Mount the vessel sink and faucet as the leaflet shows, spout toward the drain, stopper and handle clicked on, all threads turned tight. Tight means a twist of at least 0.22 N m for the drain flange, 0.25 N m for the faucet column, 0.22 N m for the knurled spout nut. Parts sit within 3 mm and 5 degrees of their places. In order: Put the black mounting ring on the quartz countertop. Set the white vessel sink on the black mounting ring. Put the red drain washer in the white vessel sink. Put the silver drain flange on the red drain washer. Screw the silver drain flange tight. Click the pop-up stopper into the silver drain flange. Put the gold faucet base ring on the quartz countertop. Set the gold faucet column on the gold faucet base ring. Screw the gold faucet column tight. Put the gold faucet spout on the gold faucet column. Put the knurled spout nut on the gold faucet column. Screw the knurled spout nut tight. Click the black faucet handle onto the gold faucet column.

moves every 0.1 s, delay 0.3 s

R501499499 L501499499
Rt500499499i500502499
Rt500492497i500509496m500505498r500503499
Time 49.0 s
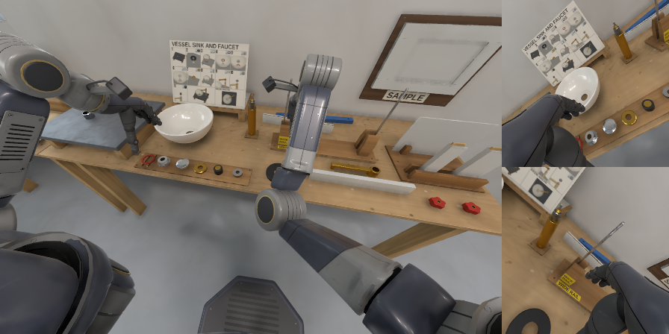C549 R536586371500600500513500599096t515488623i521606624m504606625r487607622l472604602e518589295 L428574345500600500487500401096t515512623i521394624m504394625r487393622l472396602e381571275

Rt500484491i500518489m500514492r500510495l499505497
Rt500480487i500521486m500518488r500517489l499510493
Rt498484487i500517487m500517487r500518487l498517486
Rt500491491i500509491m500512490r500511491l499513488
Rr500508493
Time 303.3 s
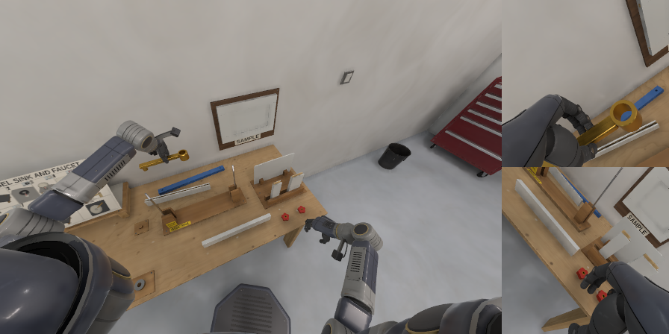C549 R572690314500600500434500575054t515512624i523581625m506581625r490541566l478539560e552635232 L411628373500600500540500408016t515469624i523438625m507438625r491460559l480462554e386586278

B482553528
B481556530
B480559531
B479561532
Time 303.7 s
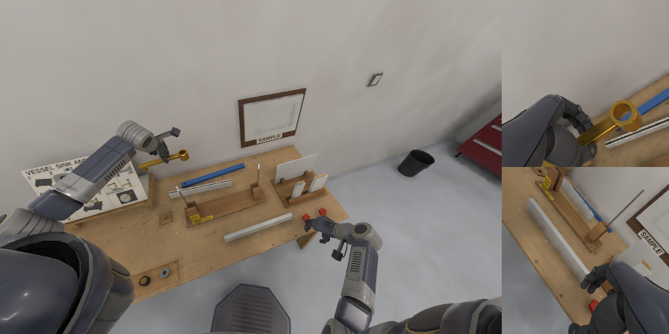C549 R571690314500600500434500575054t515512624i523581625m506581625r490541566l478539560e548635231 L411628373500600500540500408016t515469624i523438625m507438625r491460559l480462554e382586276

B479563533
B478564534
B478564534
B478563534
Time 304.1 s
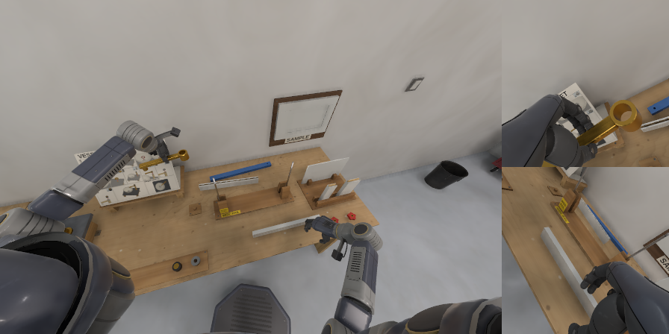C549 R572690314500600500434500575054t515512624i523581625m506581625r490541566l478539560e548635232 L411628373500600500540500408016t515469624i523438625m507438625r491460559l480462554e382586275

B478563534
B478563533
B479561532
B480559531
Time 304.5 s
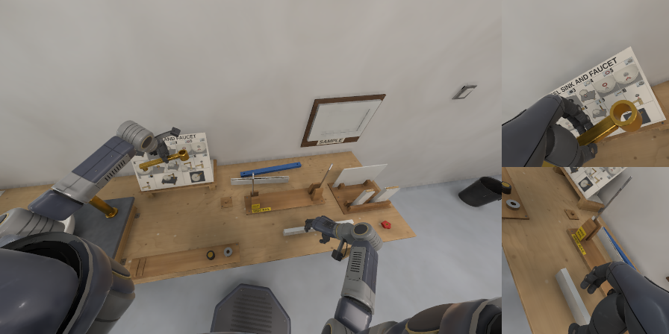C549 R572689314500600500434500575054t515512624i523581625m506581625r490541566l478539560e553635232 L412628373500600500540500408016t515469624i523438625m507438625r491460559l480462554e387586278

B481556530
B482553528
B483550527
B485547525
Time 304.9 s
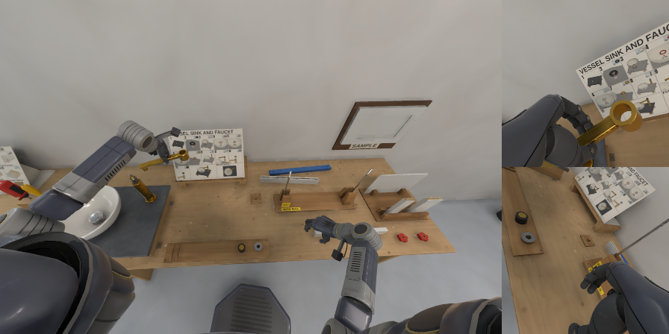C549 R572689314500600500434500575054t515512624i523581625m506581625r490541566l478539560e553635232 L412628373500600500540500408016t515469624i523438625m507438625r491460559l480462554e387586278

B486542522
B488538520
B489533518
B491528515
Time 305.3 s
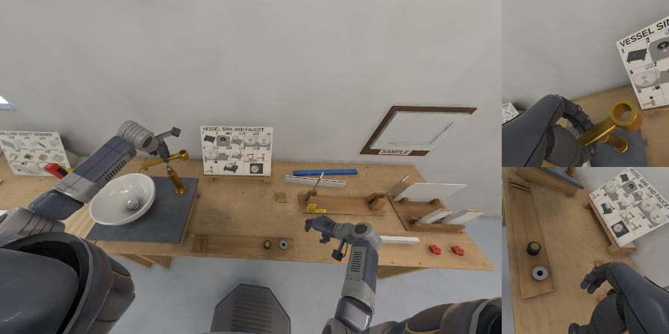C549 R572689314500600500434500575054t515512624i523581625m506581625r490541566l478539560e553635232 L412628373500600500540500408016t515469624i523438625m507438625r491460559l480462554e387586278

B493522511
B495517509
B496511506
B498506503
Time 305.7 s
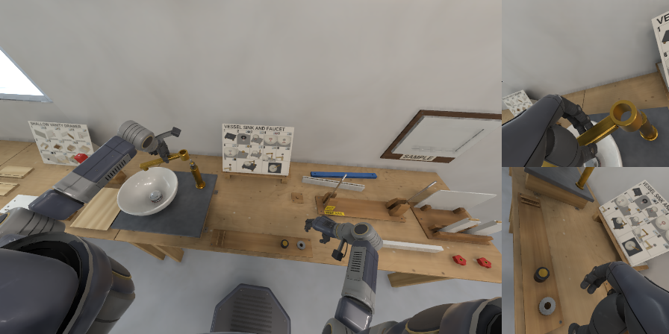C549 R573689314500600500434500575054t515512624i523581625m506581625r490541566l478539560e554635232 L412628373501600500540500408016t515469624i523438625m507438625r491460559l480462554e388586278

hold
hold
hold
hold
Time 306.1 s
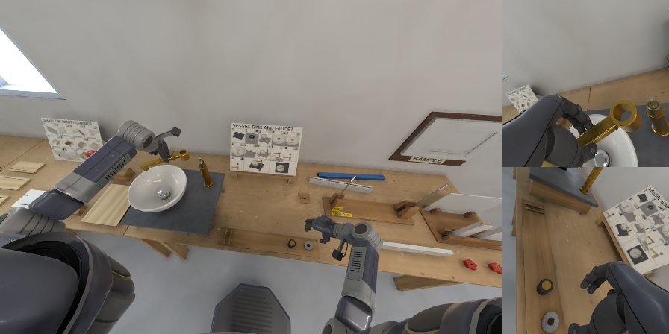C549 R573689314500600500434500575054t515512624i523581625m506581625r490541566l478539560e553635232 L412628373501600500540500408016t515469624i523438625m507438625r491460559l480462554e387586278

hold
L501500502
L503502507
L506506516
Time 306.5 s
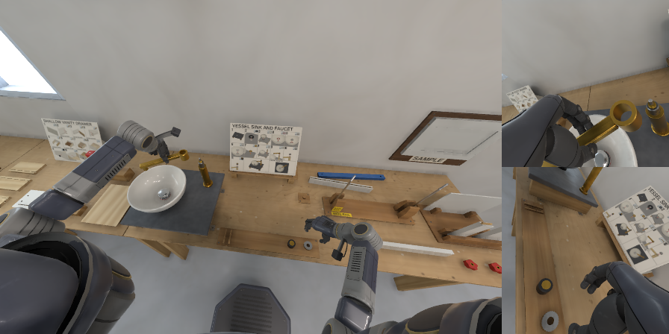C549 R572690314500600500434500575054t515512624i523581625m506581625r490541566l478539560e552635232 L411628373500600500540500408016t515469624i523438625m507438625r491460559l480462554e386586278

L508509523
L509510525
L508510523
L506507516e510497517
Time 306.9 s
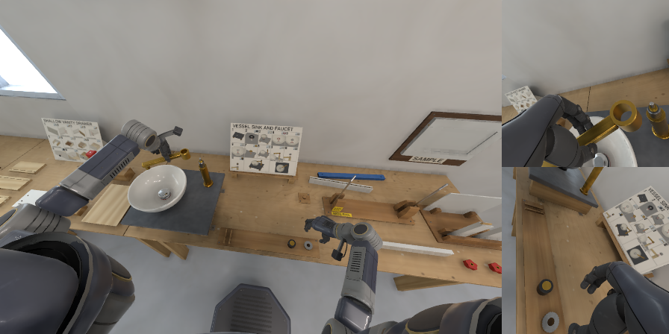C549 R572689314500600500434500575054t515512624i523581625m506581625r490541566l478539560e552635232 L413630378500600500540500408016t515469624i523438625m507438625r491460559l480462554e389587282

L504503509
L502500503
hold
hold
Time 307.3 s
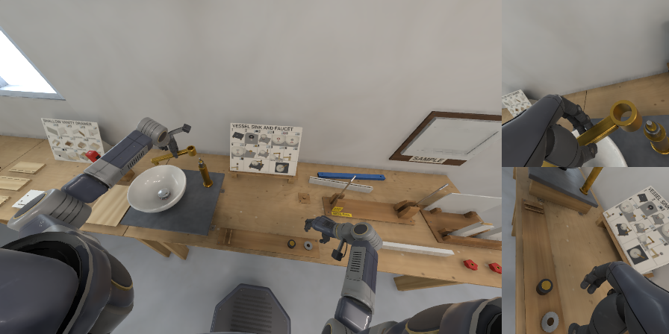C549 R572690314500600500434500575054t515512624i523581625m506581625r490541566l478539560e552635231 L415635387500600500540499408016t515469624i523438625m507438625r491460559l480462554e394587290

L501498499
hold
L504500498
L507501496500500501500
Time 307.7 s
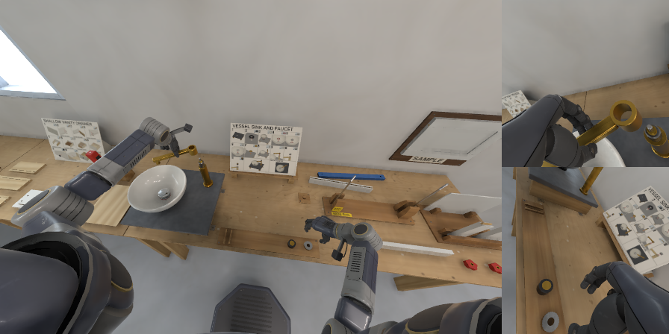C549 R572690314500600500434500575054t515512624i523581625m506581625r490541566l478539560e552635232 L416636389500600500540500408016t515469624i523438625m507438625r491460559l480462554e394587291

L512504495
L515507494500499501500
L513510495
L508511496500500501500
L503511497
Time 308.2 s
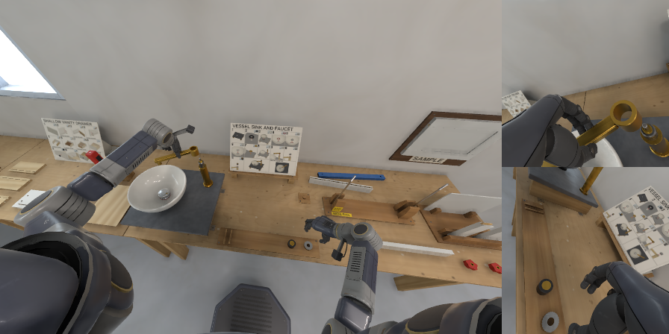C549 R572690314500600500434500575054t515512624i523581625m506581625r490541566l478539560e552635232 L418637388500600500540500408016t515469624i523438625m507438625r491460559l480462554e395588291

L501510498
L500507499
L500503499
L501501498
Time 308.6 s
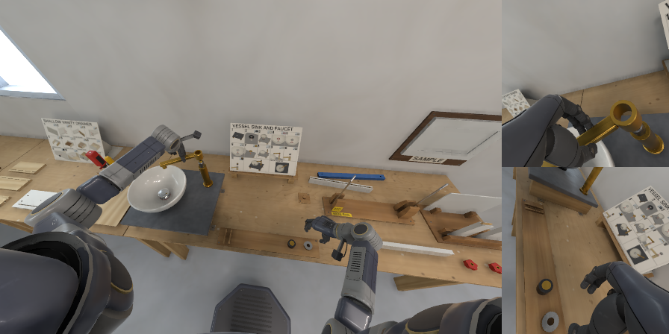C549 R572690314500600500434500575054t515512624i523581625m506581625r490541566l478539560e552635232 L422642387498600500541501409016t515469624i523438625m507438625r491460559l480462554e397591292

hold
hold
hold
hold
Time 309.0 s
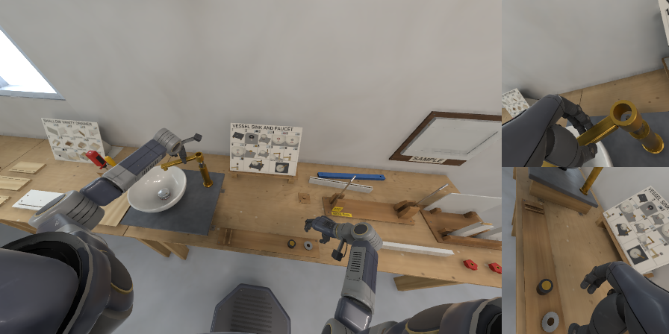C549 R572690314500600500434500575054t515512624i523581625m506581625r490541566l478539560e552635232 L422645387498600500540501409016t515469624i523438625m507438625r491460559l480462554e397592291

L500498499
L500497499
hold
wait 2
L501500499
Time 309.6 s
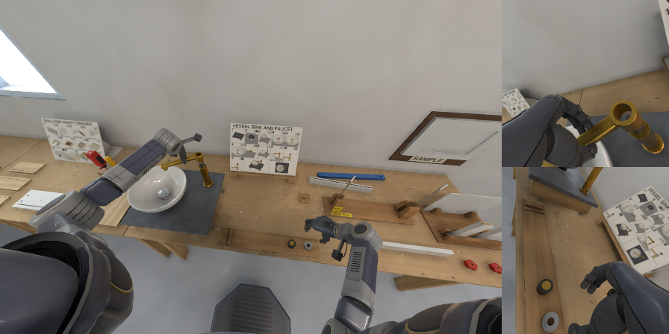C549 R572690314500600500434500575054t515512624i523581625m506581625r490541566l478539560e552635232 L422645387498600500541501409016t515469624i523438625m507438625r491460559l480462554e397592291

L501501499e500498502
L501503498e500498501
L501504499
L501505499
L501506498
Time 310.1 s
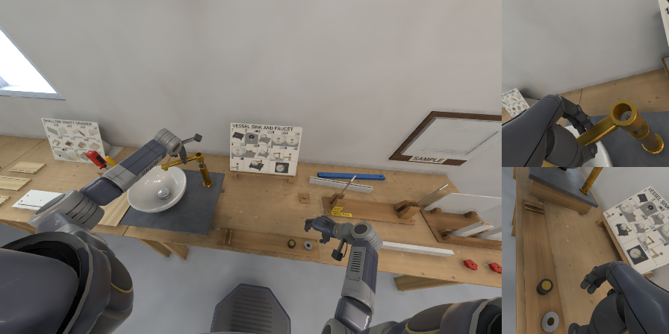C549 R572689314500600500434500575054t515512624i523581625m506581625r490541566l478539560e552635232 L422645387498600500540501409016t515469624i523438625m507438625r491460559l480462554e397592292

L501507498
L500508499
L501509499
L501511498
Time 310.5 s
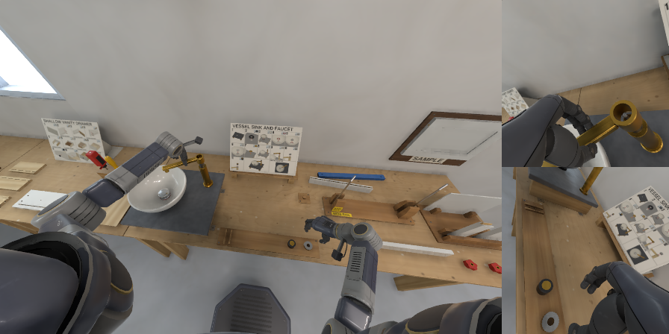C549 R572690314500600500434500575054t515512624i523581625m506581625r490541566l478539560e552635232 L422649387498600500540500409016t515469624i523438625m507438625r491460559l480462554e398593291

L501512498
L500512499
L501509499
L501505499
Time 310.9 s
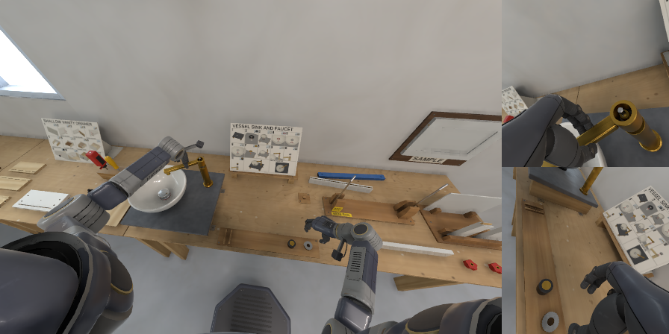C549 R572690314500600500434500575054t515512624i523581625m506581625r490541566l478539560e552635232 L422653387498600500541500409016t515469624i523438625m507438625r491460559l480462554e399595291

hold
hold
hold
R501503498t500499500i500501500m500501500 Lt501485496i499507498m499507497l499500500
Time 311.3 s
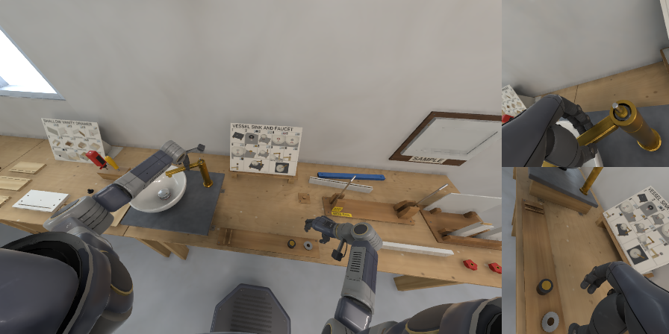C549 R572690314500600500434500575054t515512624i523581625m506581625r490541566l478539560e552635232 L422658387498600500541501409016t515469624i523438625m507438625r491460559l480462554e400597291

R502508498 Lt499500500i500501500m500501500l500500501
R503516498 Lt500501500i500498500m500499500l501500500
R503522497 Lt500502500i500497500m500497500l501500500
R503524496500499500500 Lt500503500i500496500m500496500
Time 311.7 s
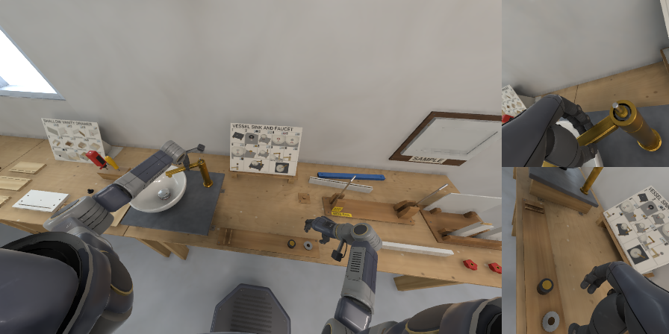C549 R572691314500600500434500575055t515512624i523581625m506582625r490541566l478539560e552635232 L422658387498600500540501409017t515470625i523438625m507437625r491460559l479462554e400597291

R503523496 Lt500507500i500493500m500492500r500500502l500500501
R503517497 L501496498t500508500i500492500m500492500l500500502
R501510498 L501492498r499499504l500499504
R501505499 L502486496500501500500r499500504e494492500
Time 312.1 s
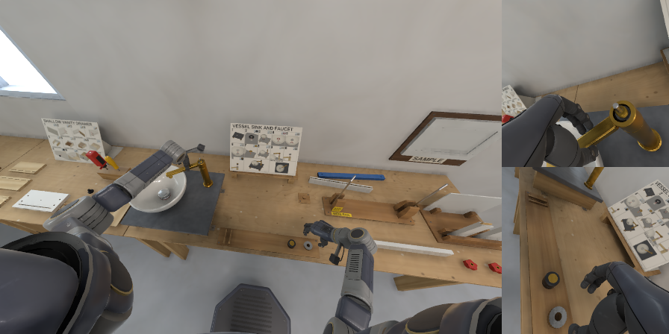C549 R573700313500600500433500574055t515512624i523582625m506582625r490541566l478539560e553635232 L422658387498600500540501409024t515473625i523434626m507434626r491460559l480462554e400597291

L504481492500502500500r500500504l500499503
R500499499 L510481483500504500500r500500502
L517484474500507500500r500500502
L524491465500509500500m499500500
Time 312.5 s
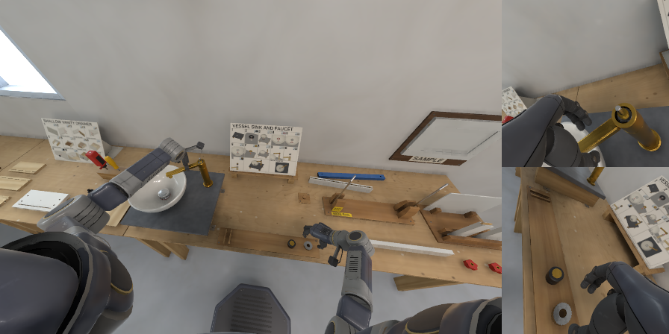C549 R573705313500600500433500575055t515512624i523582625m506582625r490541566l478539560e554635233 L422653386498600500540501408038t515480625i523427626m507427626r490460563l479461558e399595291

L528496459500509500500t500499500e490506478
L529499456500510499500e491505478
L530499457499510499500
L532499460499510500500
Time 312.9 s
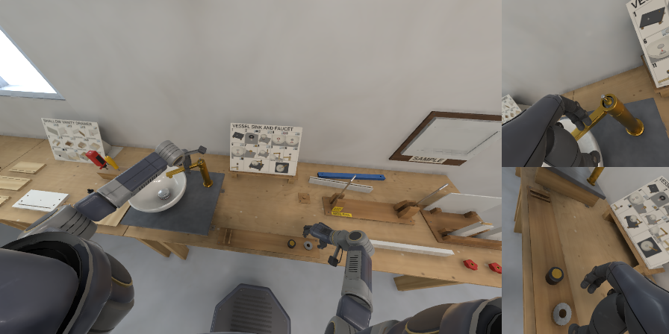C549 R573704313500600500433500575055t515512624i523582625m506582625r490541566l478539560e554635233 L431648374498600501529501404039t515480625i523427626m506427626r490460566l479461559e394596284

L534500465499510500500
L539500475499510499500e505505503
L544500486500510499500e510503516
L548500495500510500500e516503527
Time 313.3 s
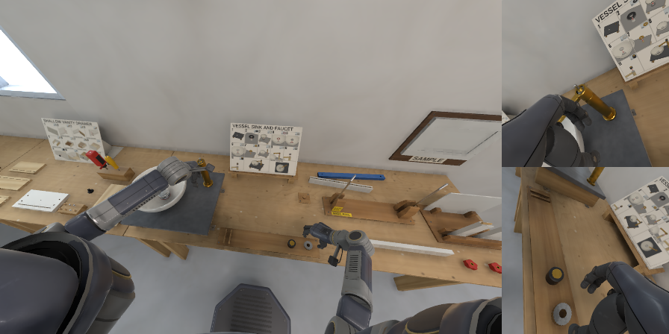C549 R573704313500600500433500575055t515512624i523582625m506582625r490541566l478539560e555635233 L444647357499600501515501401038t515479625i523427626m506427626r490460566l479461559e392599275

L551500501499510500500e522504533
L553499504499510499500e526503534
L552499503500510499500e527502532
L546499502501509500500e526500528
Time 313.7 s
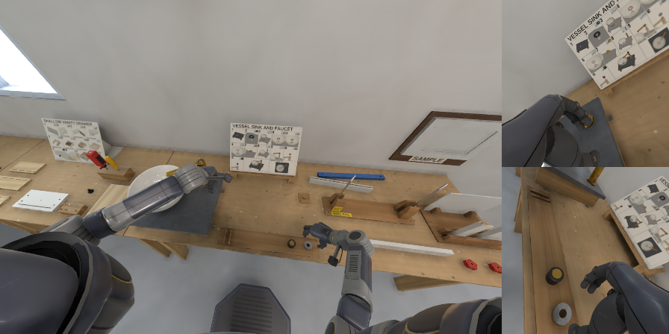C549 R573704313500600500433500575055t515512624i523582625m506582625r490541566l478539560e555635233 L464648352499600501499501400038t515479625i523427626m506427626r490460566l479461559e396601280

L539499502501507500500e524499524
L527499501500505499500
L516499500500503499500
L507499500
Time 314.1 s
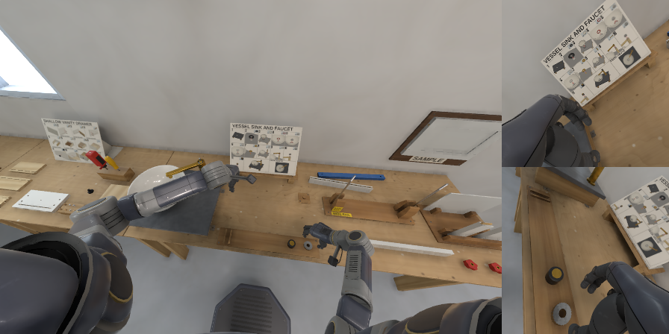C549 R573705313500600500433500574055t515512624i523582625m506582625r490541566l478539560e554635233 L485648353499600500485500401038t515479625i523427626m506427626r490460566l479461559e407602294

hold
hold
hold
hold
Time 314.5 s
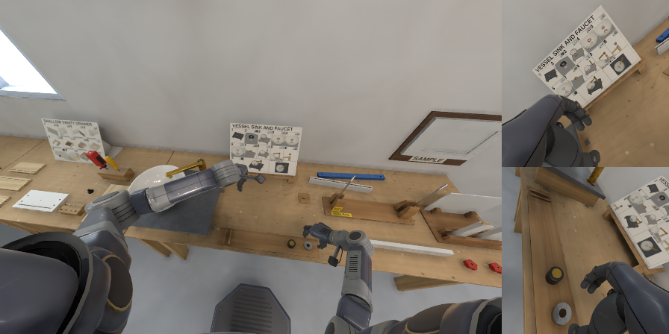C549 R573705313500600500433500575055t515512624i523582625m506582625r490541566l478539560e554635233 L491648354500600500481500402038t515479625i523427626m506427626r490460566l479461559e412602299

L500500499
L499500499
L499500499
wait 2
R500505499
R500513499
R501521499
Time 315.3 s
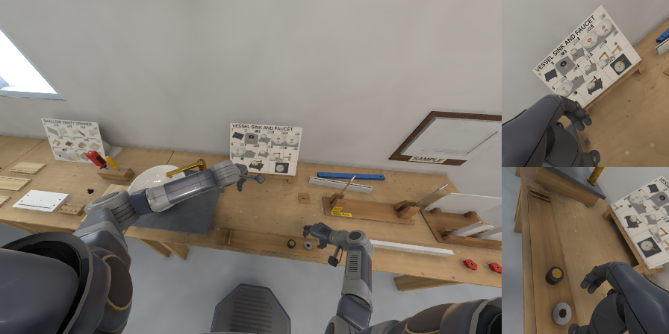C549 R573705313500600500433500575055t515512624i523582625m506582625r490541566l478539560e554635233 L491648354500600500481500402038t515479625i523427626m506427626r490460566l479461559e412602299

R501527499
R500529499
R500526499
R500521499
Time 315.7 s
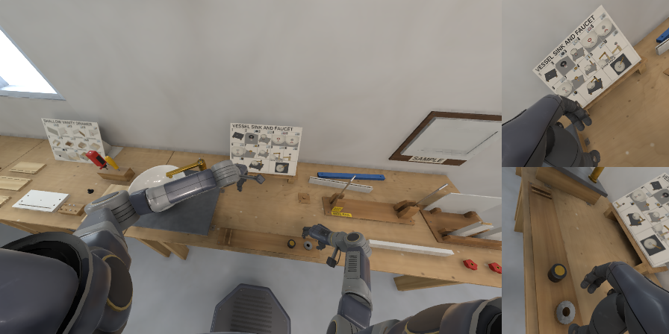C549 R573710313500600500433500575055t515512624i523582625m506582625r490541566l478539560e556635234 L491648354500600500481500402038t515479625i523427626m506427626r490460566l479461559e412602299

R501515499
R500509499
R500505499
hold
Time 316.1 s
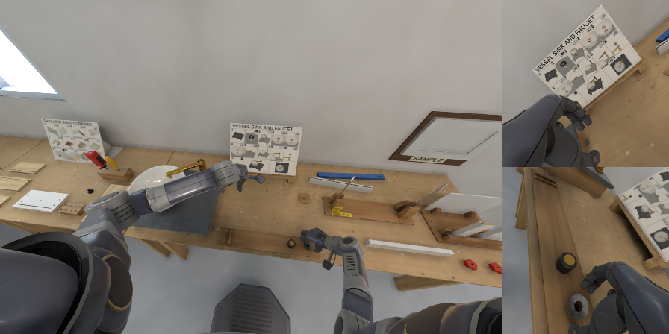C549 R573722313500600500433500574055t515512624i523582625m506582625r490541566l478539560e562635237 L491648354500600500481500402038t515479625i523427626m506427626r490460566l479461559e412602299

hold
Rt500505500i500496500m500496500 L500499499500500498500
Ri500495500m500495500 L499498499499501496500
Rt500505500i500495500m500495500 L498497499498501492500
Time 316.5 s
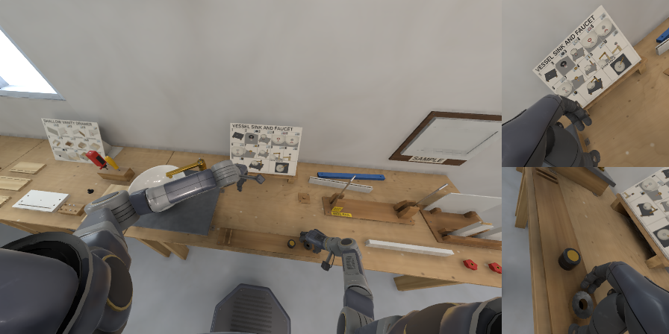C549 R574725313500600500433500574055t515512624i523582625m506582625r490541566l478539560e563634238 L491648354500600500481500402038t515479625i523427626m506427626r490460566l479461559e412602299

Rt500504500i500495500m500495500 L498497499498500488500
Rt500504500i500495500m500495500 L497496499497500485500
Ri500495500m500495500 L498495499497500484500e487506481
Rt500503500i500495500m500495500 L498495500497500483500e488505481
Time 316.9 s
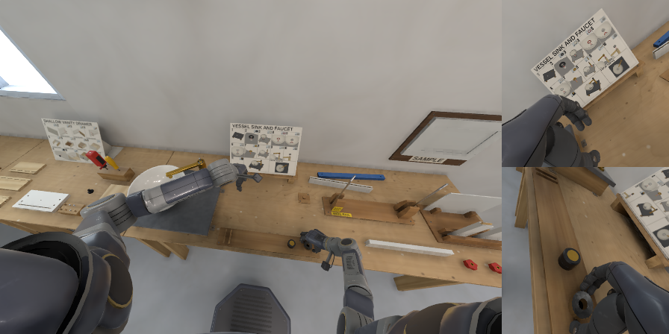C549 R574725313500600500433500574048t515515624i523578625m506579625r490541566l478539560e563634238 L491648354505600499481500402038t515479625i523427626m506427626r490460566l479461559e410603296

Rt500503500i500495500m500495500 L498496499497500482500e489506479
Rt500499500i501500500m500495500 L497496499497500482500e491506480
R500499499t501509499i500496499m500496499r500500499l500500499 L497496499496500483500
R500498499t502520496i499491498m500493497r500500497l501500497 L498496500496500483500
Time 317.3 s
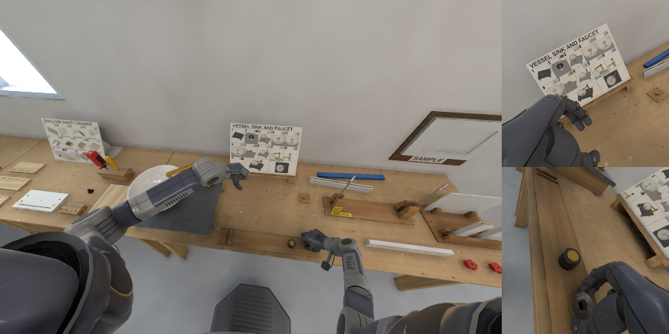C549 R574725313500600500433500574038t515519624i523572625m506573625r490541566l478539560e563634238 L491646354530595494480500402038t515479625i523427626m506427626r490460566l479461559e405606288

R500495499t502525494i498489497m500491496 L498496500497500483500
R500490499r500500497l501501497 L498496499497500483500
R499484500t501524494i498487497m499488496r500500497l501500498 L498496499497500483500
R498476501500498500500l500500498 L498497499497500484500
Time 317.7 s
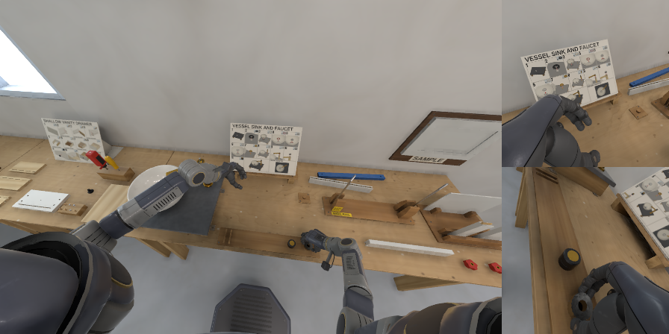C549 R574724313500600500433500574035t515520624i524570625m506571625r490541565l479539558e563634238 L491643354554583489480500402038t515479625i523427626m506427626r490460566l479461559e401608279

R495469504500496500500t502525493r500500497l500500498 L498497499497500486500e505509490
R491464508500494500500t503527492i499486496m500487495l500500498 L499498499498500490500
R487459512500492500500r500501497l500501498 L500499499499500494500
R484457514500490500500l500501498
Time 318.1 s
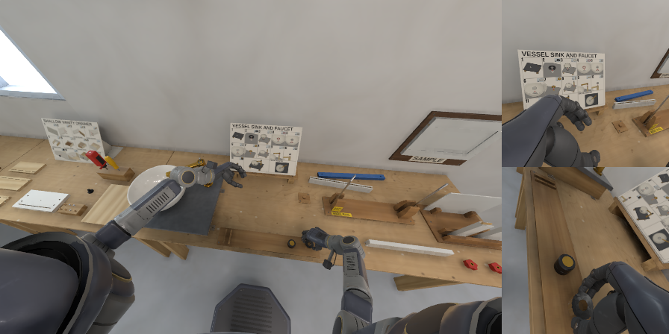C549 R573717313500600500432500574034t515521624i524570625m506570625r490541561l479540555e560635236 L491642354573566485480500402038t515479625i523427626m506427626r490460566l479461559e402612272

R484456516500489501500m500487496r499501498
R483455516500489501500
R483455516500489500500r499501499l500501499e524496514
R483455516500489500500
